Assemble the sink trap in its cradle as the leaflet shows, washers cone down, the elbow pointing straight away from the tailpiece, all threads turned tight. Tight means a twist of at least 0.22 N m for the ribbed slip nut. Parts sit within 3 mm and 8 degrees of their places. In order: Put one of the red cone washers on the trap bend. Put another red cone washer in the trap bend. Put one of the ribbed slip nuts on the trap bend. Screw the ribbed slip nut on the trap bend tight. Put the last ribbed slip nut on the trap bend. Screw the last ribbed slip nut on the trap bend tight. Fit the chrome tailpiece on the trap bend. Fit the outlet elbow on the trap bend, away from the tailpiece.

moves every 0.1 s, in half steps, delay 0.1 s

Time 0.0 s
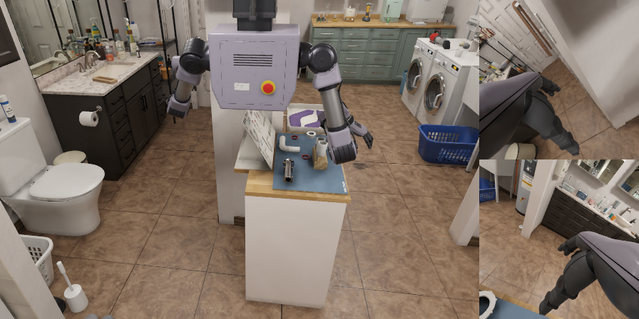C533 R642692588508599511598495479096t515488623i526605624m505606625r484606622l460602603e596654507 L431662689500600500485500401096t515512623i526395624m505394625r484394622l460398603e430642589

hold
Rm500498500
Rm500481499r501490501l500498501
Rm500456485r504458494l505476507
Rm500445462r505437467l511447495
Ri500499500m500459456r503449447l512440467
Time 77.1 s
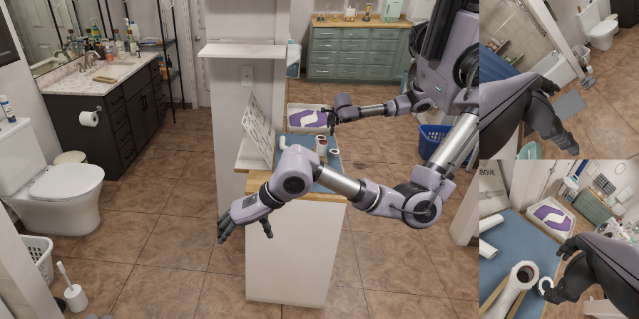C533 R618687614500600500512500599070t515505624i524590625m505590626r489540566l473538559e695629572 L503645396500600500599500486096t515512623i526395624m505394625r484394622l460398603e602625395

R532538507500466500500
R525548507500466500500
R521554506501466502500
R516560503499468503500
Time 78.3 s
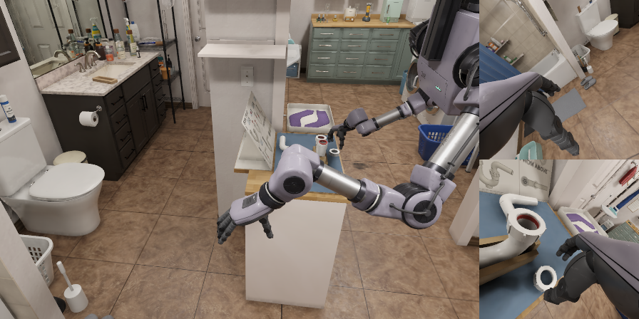C533 R627709616500600500463500593070t515505624i524590625m505590626r489540566l473538559e706624572 L503646396500600500599500486096t515512623i526395624m505394625r484394622l460398603e602625395

R500512500
R499524498
R499534498
R498540501
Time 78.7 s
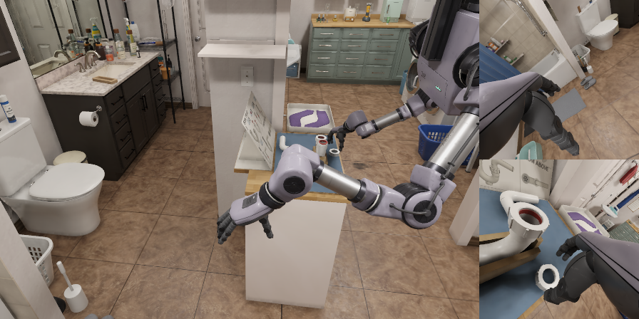C533 R627713616500600500463500593070t515505624i524590625m505590626r489540566l473538559e705625570 L503645396500600500599500486096t515512623i526395624m505394625r484394622l460398603e602625395

R500538500
R500532500
R500522500
R500510500
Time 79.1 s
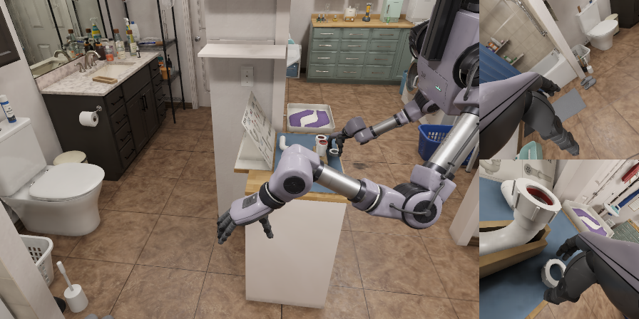C533 R627721616500600500463500593070t515505624i524590625m505590626r489540566l473538559e701629566 L503645396500600500599500486096t515512623i526395624m505394625r484394622l460398603e602625395

R501504502
R500502500
hold
Rt500502500i500497500m500498500
Rt500506500i499493500m500494500
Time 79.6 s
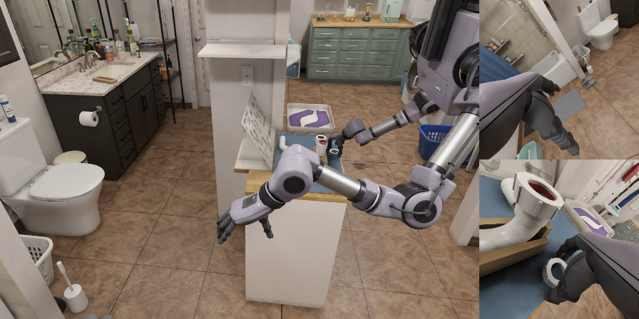C533 R627722616500600500463500593070t515505624i524590625m505590626r489540566l473538559e700630565 L503645396500600500599500486096t515512623i526395624m505394625r484394622l460398603e602625395

Rt500509500i499490500m500491500
Rt500511500i499489500m500489500
Rt500511500i499493500m500489500
Rt500503500i500499500m500495499
